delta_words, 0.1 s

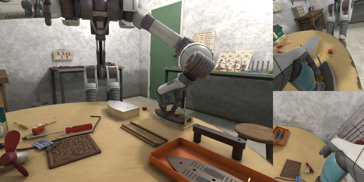R -310 -132 563, 0 100 0, 25 0 -97, 119, tips 21 -14 152, 30 130 154, 6 130 155. L 149 238 716, 8 96 25, 96 0 -29, 10, tips 23 -36 153, 24 -79 155, 9 -56 79. Base. Camera 291, 0 21 98, 100 0 0

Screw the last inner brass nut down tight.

R right 0i500500500m500500500 L right 2 ccw 26 tipright 1 open 3t500503500i499497500m500500500 B500500500
